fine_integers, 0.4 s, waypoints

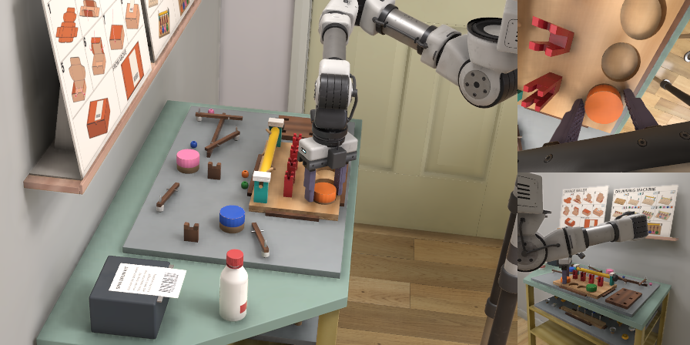R 521 225 46, 0 1 -100, -70 -71 0, 57. Base. Camera 226 1707 953, 24 -83 -50, -95 -31 4
52111,22484,4553,-29003,11920,23,5727,0,0,0

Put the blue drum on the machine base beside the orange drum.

53678,24014,10187,-28903,12024,128,6327,1,1,0
